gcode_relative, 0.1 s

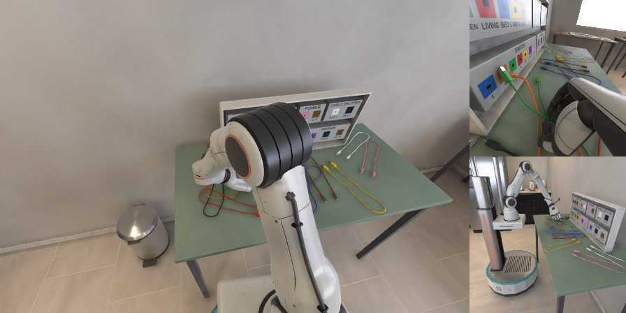R 602 66 16, 46 -1 -89, -2 -100 0, 7, tips 24 47 154, 25 89 157, 9 61 105, -14 57 94, -30 56 85. Base. Camera 23 149 731, 71 -7 -70, -10 -100 0

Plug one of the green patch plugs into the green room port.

G91 G1 X0.0 Y0.0 Z0.0 A0.0 B0.0 C0.0 S1.3
M100 (thumb) 0.1 0.9 0.0
M100 (index) 0.1 -1.9 0.1
